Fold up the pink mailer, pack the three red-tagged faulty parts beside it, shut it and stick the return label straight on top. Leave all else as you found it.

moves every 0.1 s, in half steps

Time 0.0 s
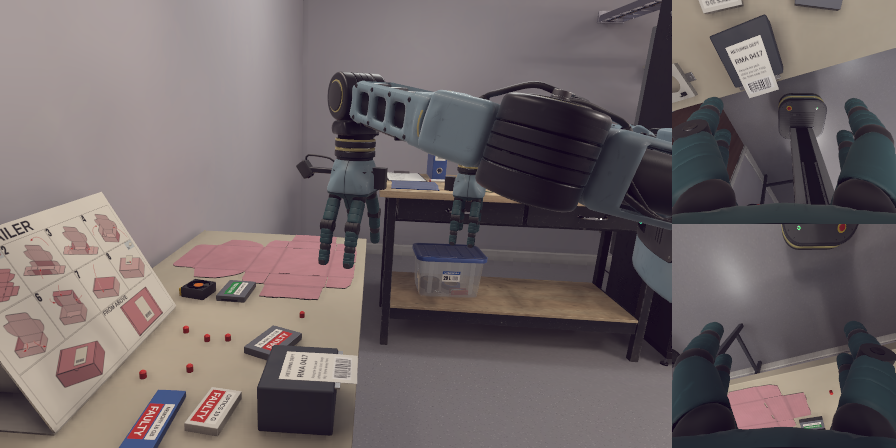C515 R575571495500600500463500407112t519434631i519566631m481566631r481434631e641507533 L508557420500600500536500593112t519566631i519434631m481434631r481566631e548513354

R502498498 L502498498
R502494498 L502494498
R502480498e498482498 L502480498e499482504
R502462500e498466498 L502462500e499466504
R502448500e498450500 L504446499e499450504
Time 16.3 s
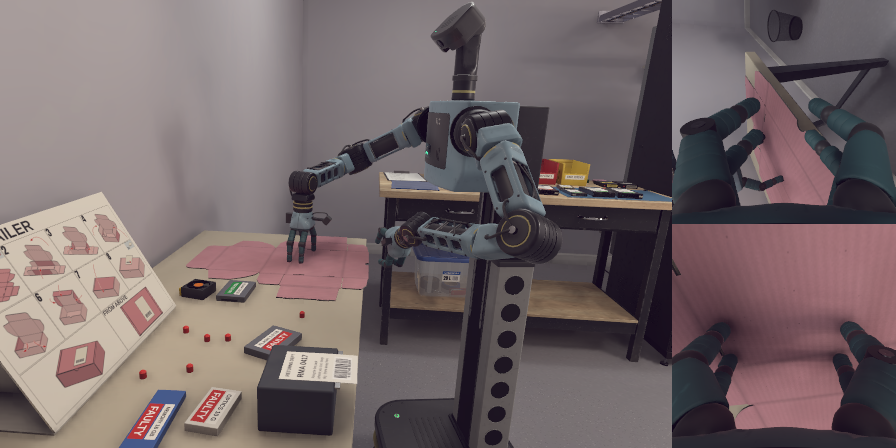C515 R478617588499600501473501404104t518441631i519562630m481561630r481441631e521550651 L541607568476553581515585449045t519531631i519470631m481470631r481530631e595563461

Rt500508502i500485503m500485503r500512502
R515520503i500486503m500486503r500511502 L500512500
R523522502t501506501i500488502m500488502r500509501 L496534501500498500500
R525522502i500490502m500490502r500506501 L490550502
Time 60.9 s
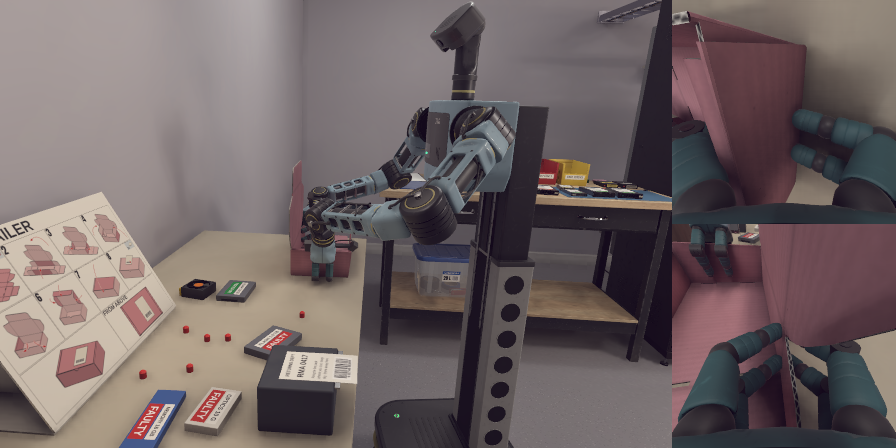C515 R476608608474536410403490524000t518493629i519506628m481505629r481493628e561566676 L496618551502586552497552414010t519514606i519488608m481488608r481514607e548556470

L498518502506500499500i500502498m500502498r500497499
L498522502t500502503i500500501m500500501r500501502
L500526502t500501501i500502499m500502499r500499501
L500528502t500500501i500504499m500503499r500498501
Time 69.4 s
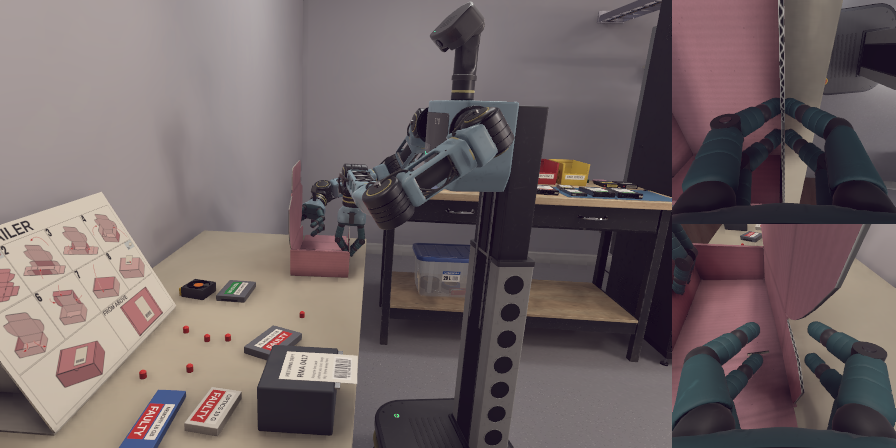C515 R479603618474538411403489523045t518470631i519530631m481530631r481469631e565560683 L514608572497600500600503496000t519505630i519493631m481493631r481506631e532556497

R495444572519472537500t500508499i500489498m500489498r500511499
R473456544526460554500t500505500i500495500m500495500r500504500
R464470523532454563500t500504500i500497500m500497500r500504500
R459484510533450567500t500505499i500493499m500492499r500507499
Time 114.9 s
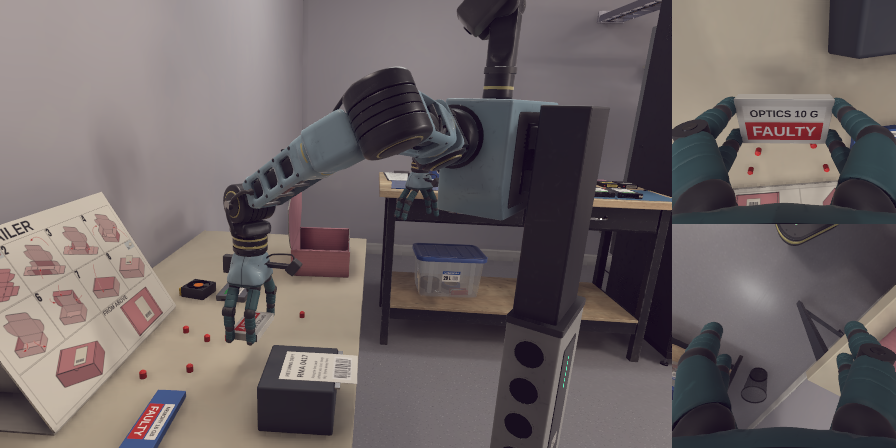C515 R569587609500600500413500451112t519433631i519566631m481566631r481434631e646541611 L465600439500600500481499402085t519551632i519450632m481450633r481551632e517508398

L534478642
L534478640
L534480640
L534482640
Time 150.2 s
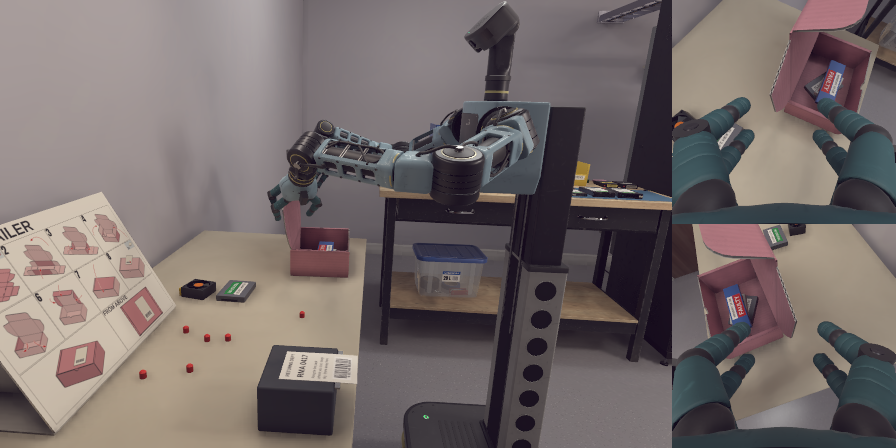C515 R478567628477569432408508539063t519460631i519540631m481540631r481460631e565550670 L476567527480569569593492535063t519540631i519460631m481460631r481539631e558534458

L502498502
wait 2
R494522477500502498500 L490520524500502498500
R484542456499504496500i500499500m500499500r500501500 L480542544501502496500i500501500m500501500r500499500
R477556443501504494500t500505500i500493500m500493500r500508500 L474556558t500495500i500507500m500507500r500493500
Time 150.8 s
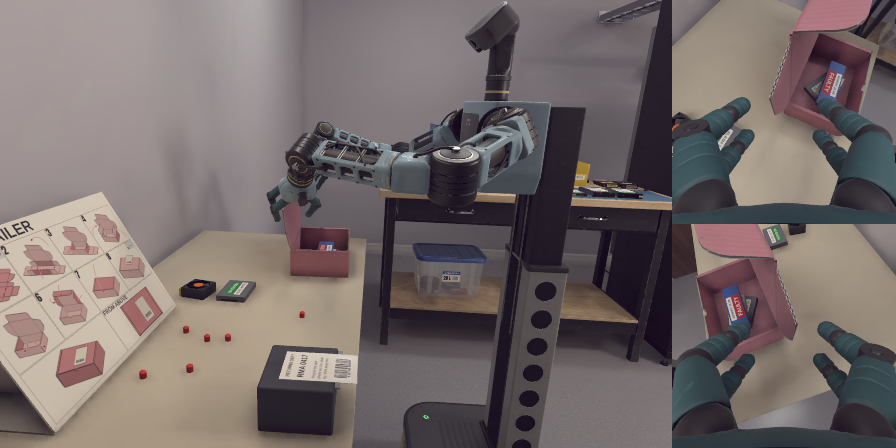C515 R478569626477569432409509540063t519460631i519540631m481539631r481460631e564551668 L475569530481569569593491535063t519540631i519460631m481460631r481539631e555535460

R476552447i500495500m500495500r500505500 L475554553499502496500i500505500m500505500r500495500
R484540458t500505500i500495500m500495500r500505500 L483540542500500498500t500495500i500505500m500505500r500495500
R493526471t500505500i500495500m500495500r500505500 L493526530t500495500i500505500m500505500r500495500
R498518480500502500500t500505500i500495500m500495500r500505500 L500518520t500495500i500505500m500505500r500495500
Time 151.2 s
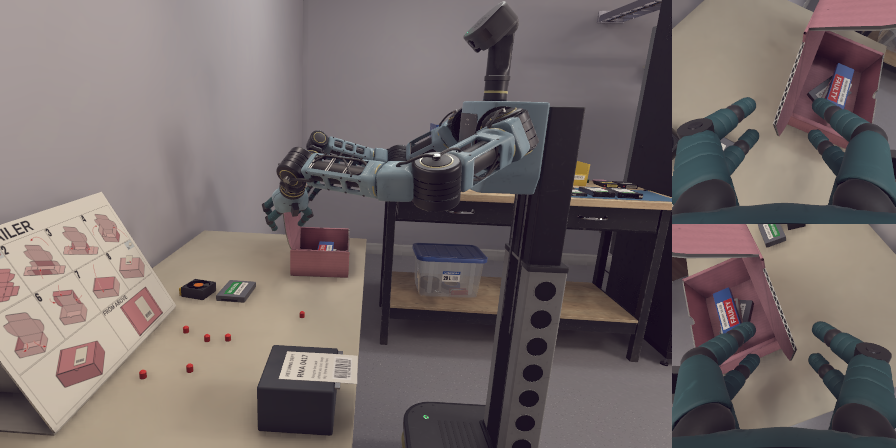C515 R474577619478570432409511541051t519466631i519534631m481534631r481466631e562553664 L471577537483570570593489534051t519534631i519466631m481466631r481534631e551538466

R501512484t500510500i500490500m500490500r500510500 L501514516500498500500t500490500i500510500m500510500r500490500
R500510488500504500500t500503500i500496500m500496500r500504500 L502510512500496500500t500498500i500504500m500503500r500496500
R502508491500506500500t500507498i500489498m500489498r500511498 L502506510500492500500t500493498i500510498m500510498r500490498
R505504495500510500500t500506500i500491500m500491500r500509500 L505502505498490500500t500491500i500509500m500509500r500491500
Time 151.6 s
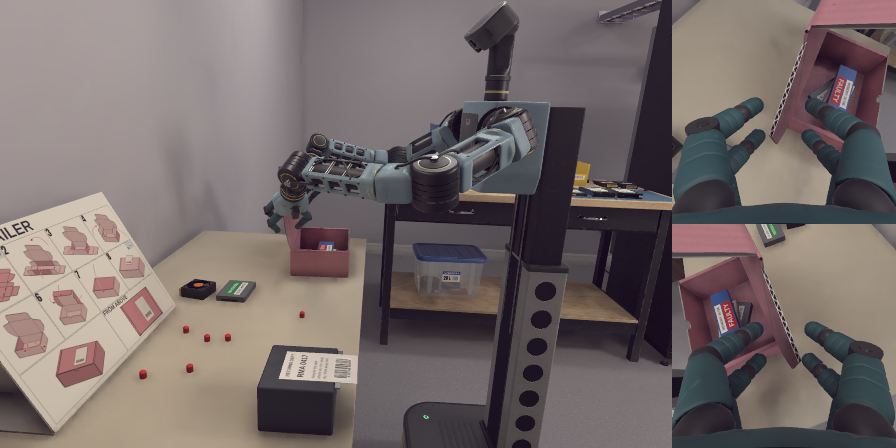C515 R473579616477570432410511542038t519473631i519527631m481527631r481473631e562554662 L471579539482570570593489535039t519528631i519473631m481472631r481527631e550539467

R508500497502512500500t500512500i500489500m500489500r500511500 L509500502498488500500t500497500i500504500m500503500r500496500
R508498499502514500500t500510501i500490501m500490501r500510501 L511498502498488500500t500494499i500510498m500509498r500490498
R508498499502512500500t500505500i500496500m500496500r500504500 L511498502498486500500t500496500i500504500m500504500r500496500e504490489
R506498499500510500500t500505500i500496500m500501500r500504500 Li500504501m500503501r500496501
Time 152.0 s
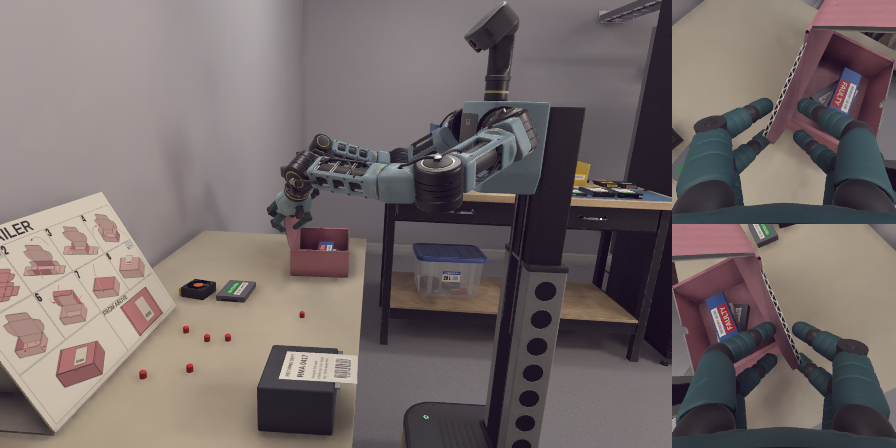C515 R474579616472571435413511549014t519485631i519515631m481516631r481485631e564555664 L472579539477570567590489542020t519519630i519483630m481482630r481517630e552539465

R506498499t500505500i500495500r500505500 Lt500497501i500502501m500497501r500498501
Rt500501500 Lt500496501i500504501r500496501
Ri500495500r500504500 Lt500496500i500505500r500495500
Ri500495500r500505500 Lt500495500i500505500m500499500r500495500
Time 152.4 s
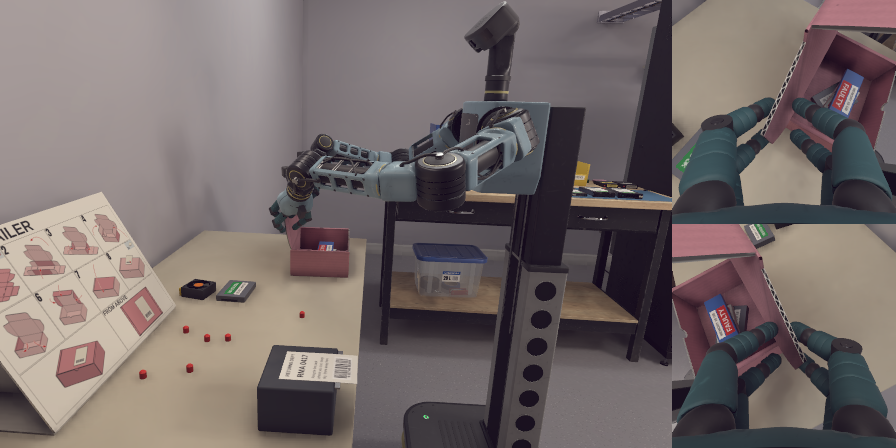C515 R474579616471571436415511551007t519487631i519510631m481519631r481490631e565556664 L472579539475571566589489544012t519515631i519486631m481479631r481513631e552538464

Rt500499500i500495500 Lt500495500i500505500r500495500
Ri500495500r500505500 Lt500495500i500505500r500495500
Rt500504499i500496498m500494498r500504498 Lt500495500i500505500r500495500
Rt500510496i500488494m500485495r500511494 Lt500500499i500505500r500495500
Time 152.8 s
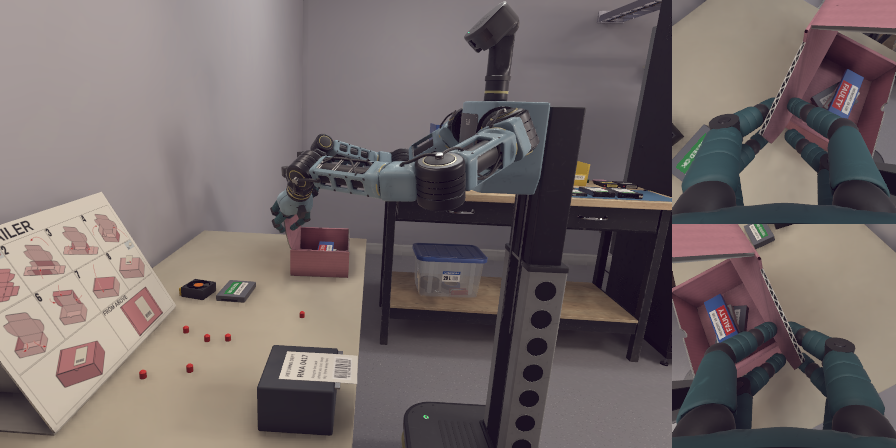C515 R474579616471571435415511551003t519487631i519506631m481518631r481495631e565556664 L472579540475571566589489544003t519510632i519491631m481478631r481508631e552538464

Rt500514494i500483490m500480492r500516491 Lt500495498i500507497m500507498r500494497
Rt500511495i500487492m500486494r500511494 Lt500490495i500515492m500516495r500487493
Rt500511495i500485492m500486494r500511494 Lt500485492i500521487m500523491r500481488
Rt500512495i500483490m500484493r500513493 Lt500485493m500518493r500485491
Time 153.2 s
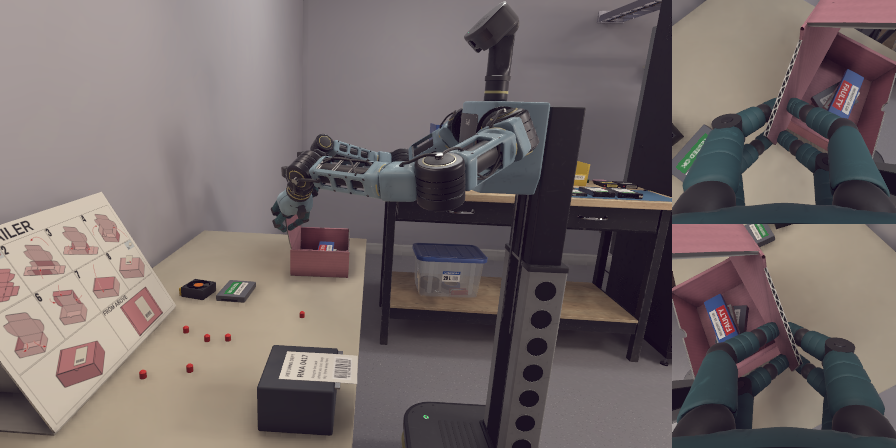C515 R474579616471571435414511551000t518489630i519504630m481513630r481498628e565556664 L472579540476571566589489544000t519509631i519494631m481484630r481500628e552538464

Rt500513494i500482489m500483492r500514491 Lm500515494r500488493
hold
R504498499500504502500r500514492 L504498499500496500500
R512498498504522501500 L511498502498478500500
R521496494506542501500 L521498504494456501500
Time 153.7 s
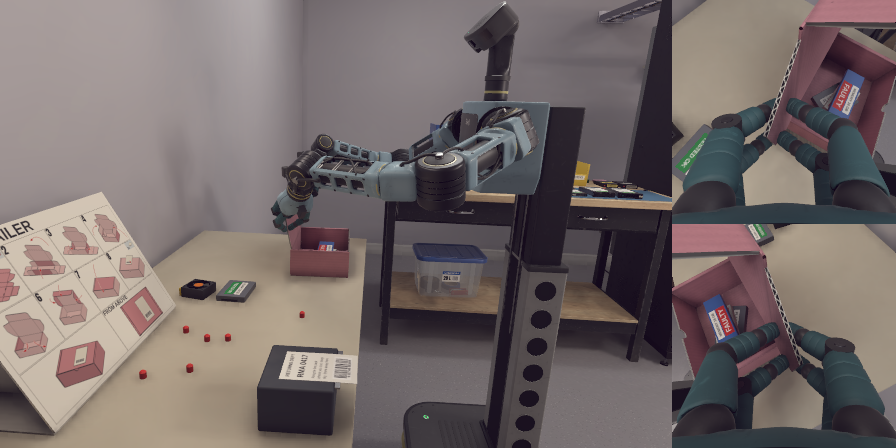C515 R475579616469571437416511553000t518490630i519504630m481513630r481499628e566556665 L472579540474571566588490546000t519508630i519494630m481485629r481499627e553538464

R530496488507560503500 L530496509492440503500
R536496485507568505500 L539496511492432503500
R539498479505570507500 L542498517495430507500
R540500474504570511500 L543500523498428511500
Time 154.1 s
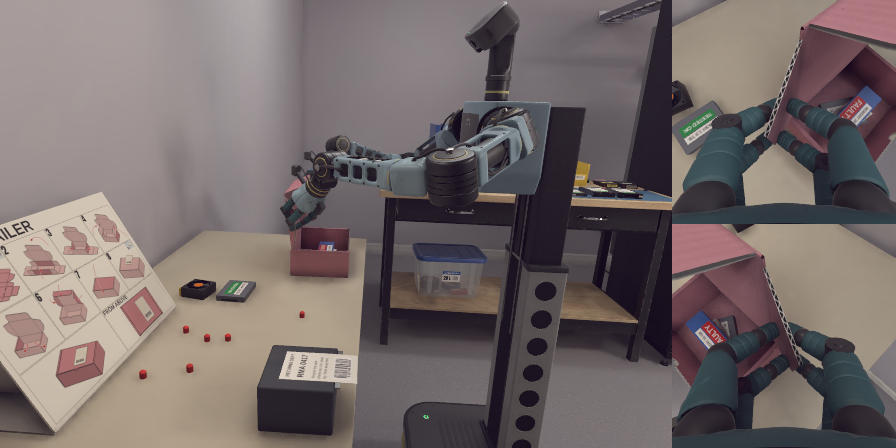C515 R478579615452573451434507575000t518489630i519504630m481513630r481499628e574560669 L476579541456573552572493569000t519508630i519494630m481485630r481499627e556535459

R543502468503568516500 L544502529499428514500
R545504459502564520500 L547504536500432520500
R543508445499550527500e531546468 L546506549503446526500
R541512436498534533500 L543510559504464534500
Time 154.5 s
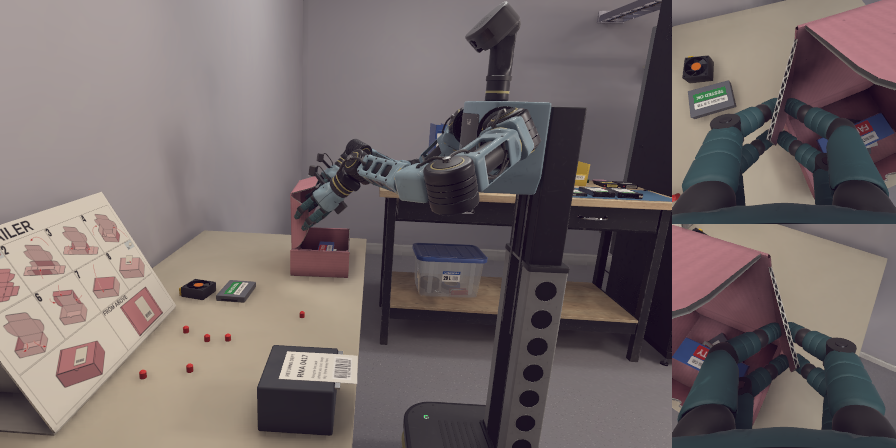C515 R485579610430568476467500595000t518493629i519506630m481513629r481499628e581566668 L483579545433569528539500592000t519506630i519492631m481485629r481499627e556540462

R542522441498518545500t500508496m500483492r500514491 L545520555504480546500
R545532455500508555500t500504498r500516490 L549530544505492558500t500493497i500525487r500487492e538592528
R548542473502502565500t500501500m500487494 L551540525504498566500t500497498i500528486m500511495r500484490e570604516
R548548485502498569500t500500501i500472486 L551546513502502569500t500499499i500530485r500482489e594606511
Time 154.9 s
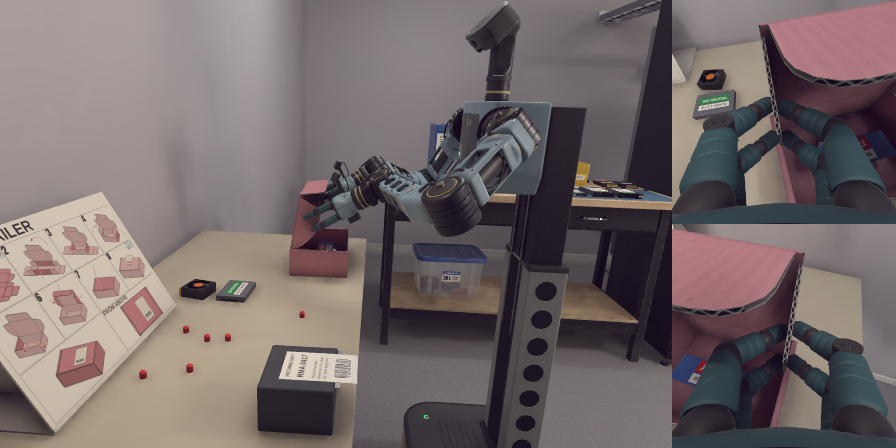C515 R491582604413546484479494597000t518498626i519514632m481509628r481495629e592573665 L489582550414547522528506596000t519499627i519484633m481489628r481503629e560553466

R544550494504496564500m500489495 L545548502502504565500m500509496r500482489e601596510
R539548501505494560500 L540546499501504561500i500531484e621596518
R533546504507494548500i500482493m500493497r500512494e619538417 L533542494497504551500t500499500r500482488e636596530
R525538502508494531500i500497499m500499499r500502499e584528428 L525532493i500531484r500481488e611572528
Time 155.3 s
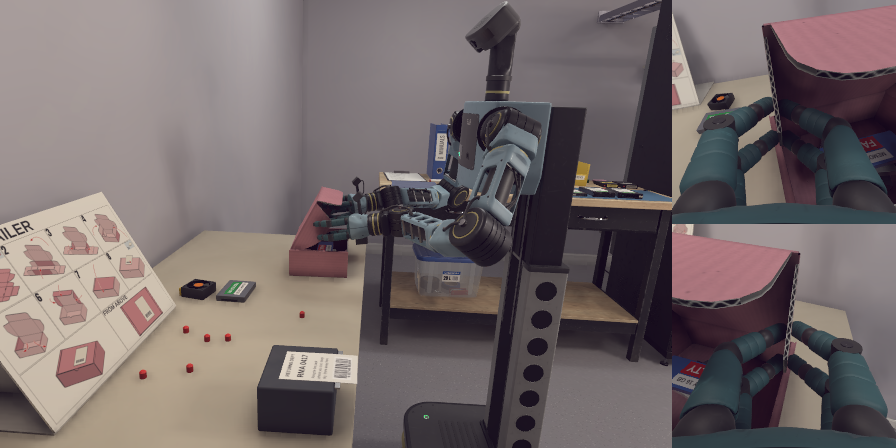C515 R496587605403515483481487597000t518497628i519513632m481509629r481495629e612579658 L494588550404516523525512596000t519500627i519485633m481488628r481503629e577568468

Rt500499500i500503500m500502500r500498500 Lt500499500
R510518500t500496500i500504499m500504500r500496500 Lr500483490
Rt500490501i500507499m500509501r500489500 L504510497494500503500i500530483m500507497
Rt500487502i500507498m500511501r500485500 Lr500482489
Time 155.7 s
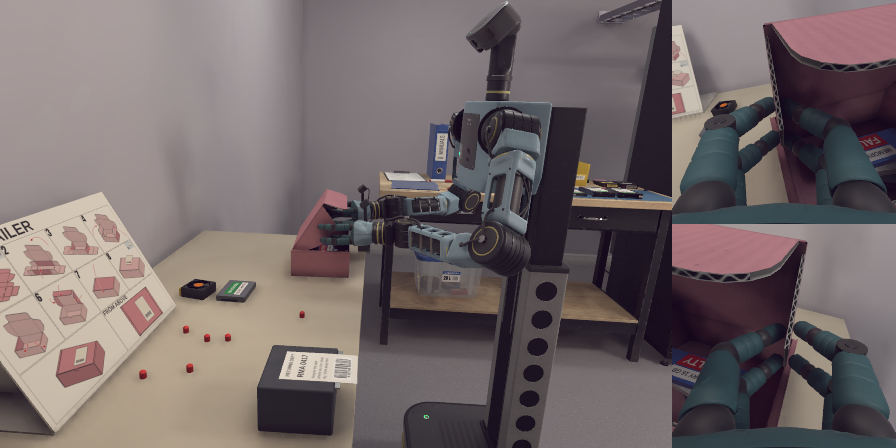C515 R498590605402509482481483597006t518495628i519517632m481512629r481492630e618581652 L496590549403509523525515596000t519501628i519486632m481490628r481504629e585573470

Rt500488503i500504499m500506502r500489501
Rt500492502 Li500531483
Ri500499500m500501501 Lt500499500m500506498
Rt500498501
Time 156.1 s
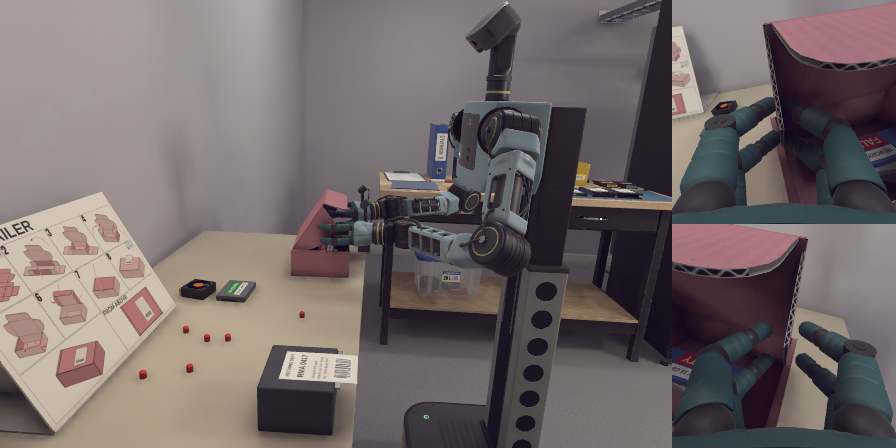C515 R498591605402509482481483597025t518481631i519522631m481520631r481480631e619581652 L496590549403509523524515596000t519502628i519486632m481490628r481504629e586573470

R512498500502500500500t500498500m500501500r500499500 Lm500505498r500481488
R541496501508498497500 Lr500480488
R570492505515496493500t500498500i500501500m500502500r500498500 Li500531482
R588490514519492492500e550452570
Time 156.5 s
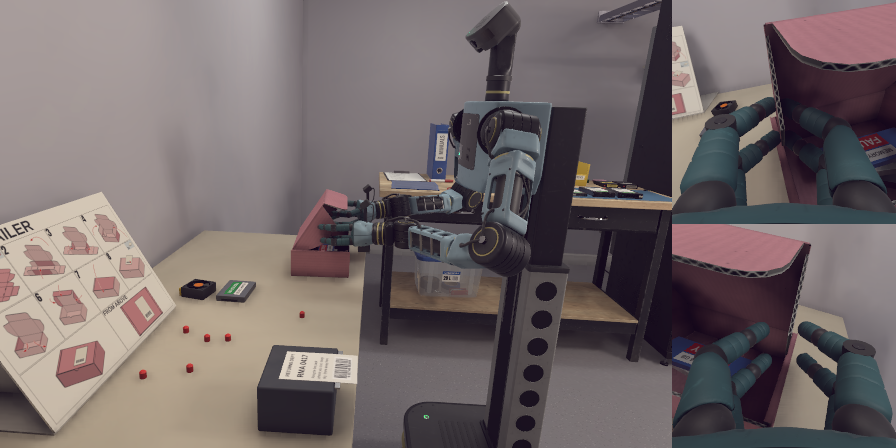C515 R502590605402511482480480596026t518479631i519521631m481521631r481479631e622579654 L496590549403509523524515596000t519502629i519486632m481490628r481505629e586573470

R582486538524490489500t500497500i500503500m500503500r500497500 Lt500499499m500504498
R557484577530486488500
R524474597534476486500t500496500i500504500m500504500r500496500
R491460583533456482500 Lm500504499
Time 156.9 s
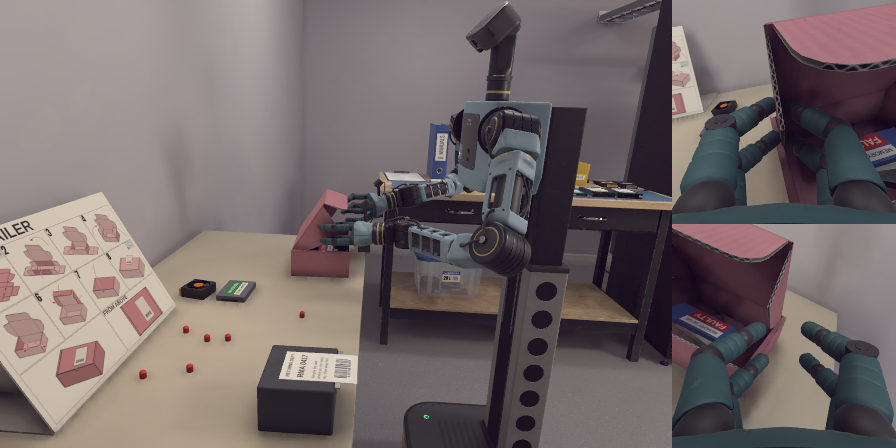C515 R513588616406522475469466589033t518475631i519525631m481525631r481475631e626567672 L496590549403509523524515596000t519502628i519486632m481490628r481505629e586573470

R473446550531442478500t500496500i500505500m500505500r500495500 Lr500479487
R471440520526442477500
R478444504524452477500
R487448498522462478500t500499500
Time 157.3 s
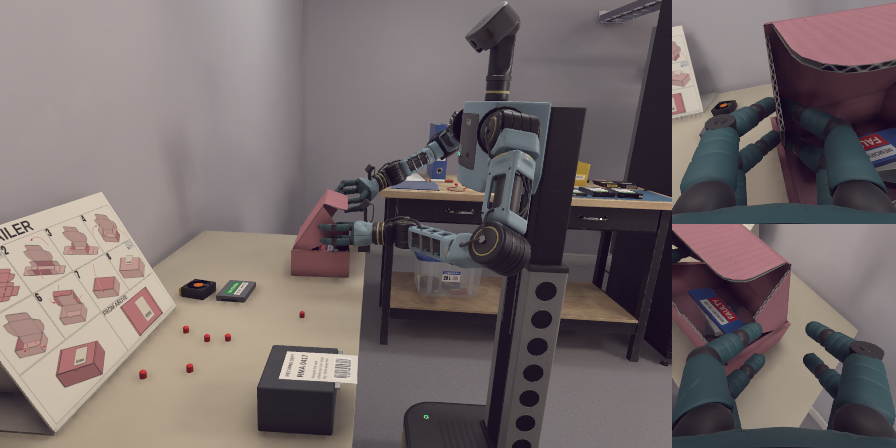C515 R509581619418536454443461572040t518472631i519528631m481528631r481471631e608539692 L496590549403509523524515596000t519502628i519486632m481490628r481504629e586573470

R488446492524466477500t500497500i500503500m500503500r500497500
R490440479528468475500 Lm500503499
R495432462531466470500
R499430439536464463500t500497500i500503500m500503500r500497500
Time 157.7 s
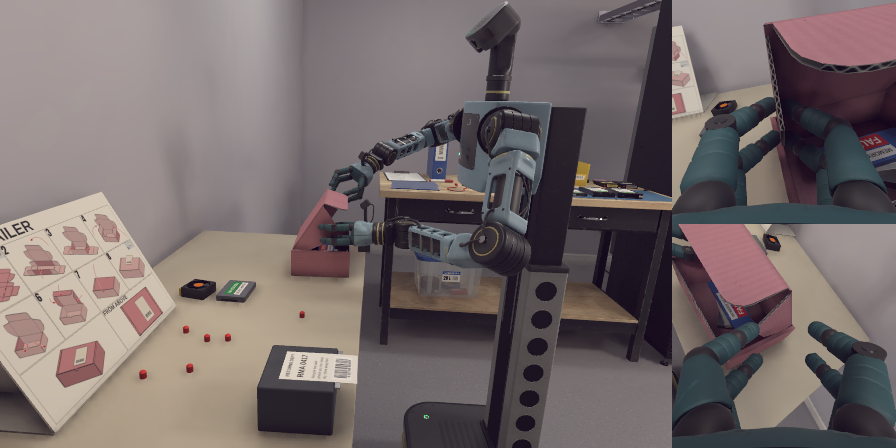C515 R507572616434555449425460553046t518469631i519531631m481531631r481469631e601529694 L496590549403509523524515596000t519502628i519486632m481490629r481505629e586573470

R496430413544462453500 Lr500479486
R489438396551462444500t500496500i500504500m500504500r500496500
R477452384558466439500 Lr500478486
R468470380561470436500t500495500i500505500m500505500r500495500
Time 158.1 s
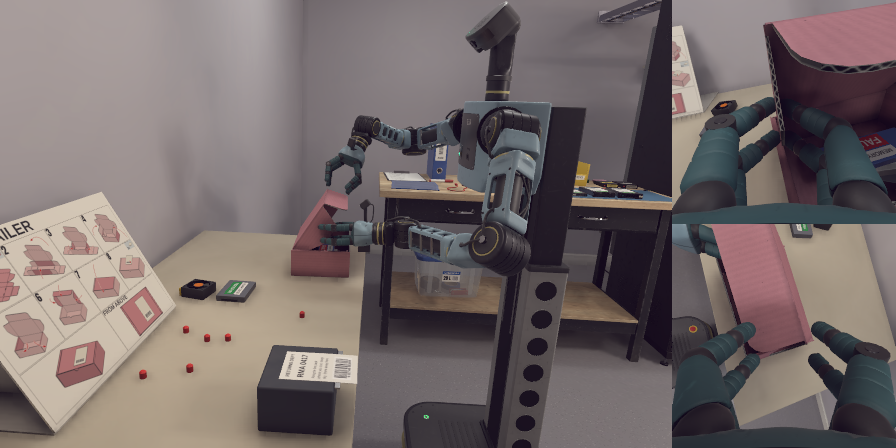C515 R505565603459579454409472532052t518465631i519534631m481534631r481466631e576537685 L496590549403509523524515596000t519502628i519486632m481490629r481504629e586573470

R463492377566472437500
R465508376566470439500t500495500i500505500m500505500r500495500
R470520380566470441500i500504500
R479524396560472448500 Lm500502499
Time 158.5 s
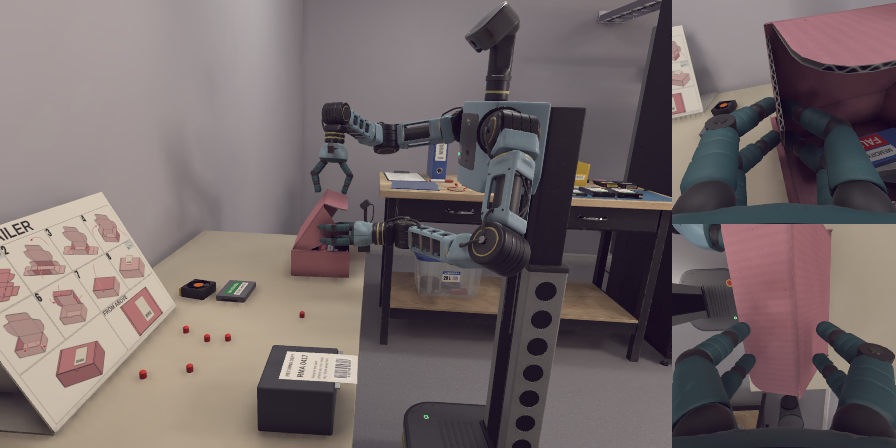C515 R499566583500599485400501508063t518460631i519539631m481539631r481461631e547533654 L496590549403509523524515596000t519502628i519487632m481490629r481505629e586573470

R489518431542482464500
hold
Lr500477485
hold
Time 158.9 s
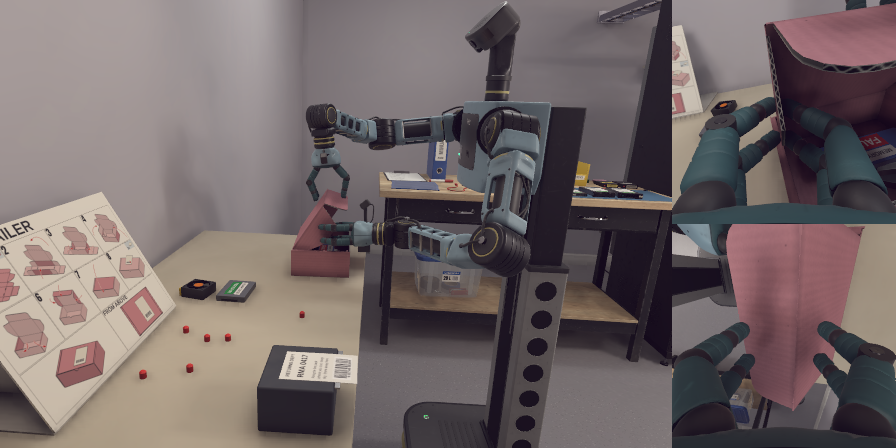C515 R499568577513599500401513503064t518460631i519540631m481540631r481460631e541528634 L496590549403509523524515596000t519502628i519487632m481490628r481505629e586573470

hold
hold
R500504500498500490500t500502500i500498500m500497500r500503500e499488492 Lt500497499i500538473m500506498r500471479
R500508502498498480500t500507500i500490500m500490500r500510500e496480480 Lt500492497i500543467m500512495r500467473
R500510502500498476500t500505500i500495500m500495500r500505500e497480472 Lt500492496i500543466m500513494r500466471
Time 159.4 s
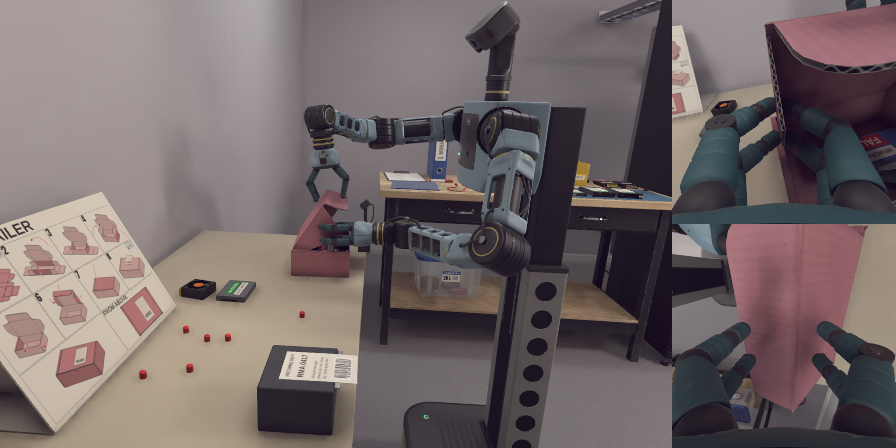C515 R499568577516599500401516503059t518462631i519538631m481537631r481463631e540526633 L496590549403509523524515596000t519502628i519487632m481491628r481505629e586573470

R502512502500498478500t500505500i500495500m500496500r500504500 L502506498t500494497i500533479m500509496r500474482
R502510502499500484500t500508499i500489498m500489498r500511498 Lt500499499i500512495m500503499r500491495
Rt500501500i500499500m500499500r500501500 Lt500502500i500499500m500498500r500501500
Rt500499500 Lt500504500i500497500m500496500r500503500
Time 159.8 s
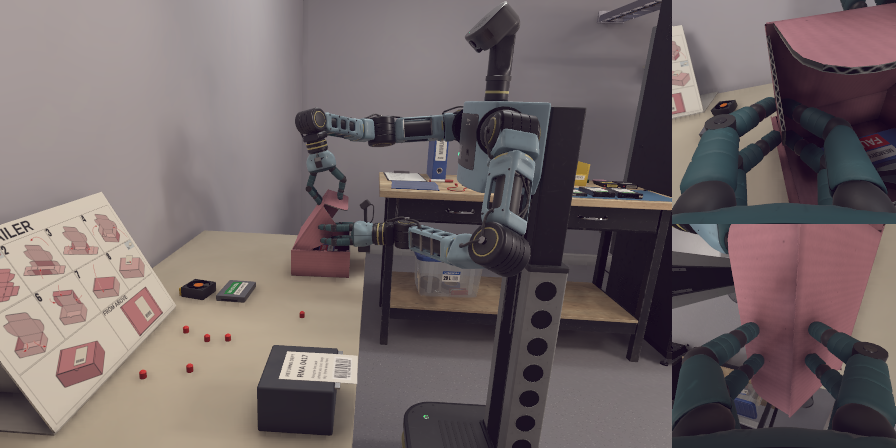C515 R499570577527596499404527502045t518469630i519531631m481530630r481471630e540525629 L496590549403509523524515596000t519503629i519486632m481490628r481506629e586573470

Rm500504501 Lt500505500i500495500m500494500r500504500
Rm500503501 Lt500515502i500491499m500488502r500512501
Ri500502500 Lt500514502i500494499m500491502r500515501
Rm500502500 Lt500511502i500497499m500495502r500510501
